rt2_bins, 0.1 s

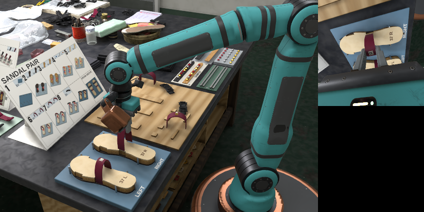R 488 237 129, 0 0 -100, -100 2 0, 25. Camera -9 988 805, 36 -75 -55, -90 -43 -1

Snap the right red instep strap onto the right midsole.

0 127 127 126 128 128 128 255
